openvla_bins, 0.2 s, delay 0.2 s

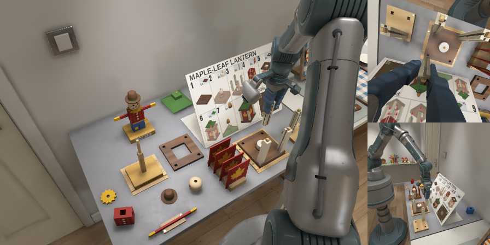R 311 -51 994, 1 68 73, -86 38 -34, 19. Base. Camera 852, -1 -68 -73

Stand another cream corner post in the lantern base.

128 128 129 128 128 128 32 128 128 128
